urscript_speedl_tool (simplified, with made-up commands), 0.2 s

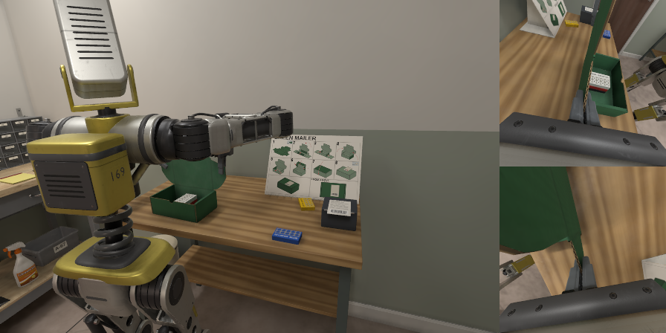R -133 346 1054, -10 99 4, 43 1 90, 2. L -405 350 1181, 73 59 -34, -42 -1 -91, 2. Base. Camera 519, -1 30 95, 100 5 0

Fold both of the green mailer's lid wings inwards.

right: speedl(in_tool([0.000, 0.000, 0.000, 0.00, 0.00, 0.00]), a=5)
right: rq_move(255)
left: speedl(in_tool([0.000, 0.000, 0.000, 0.00, 0.00, 0.00]), a=5)
left: rq_move(255)
set_base([0.000, 0.000, 0.00])
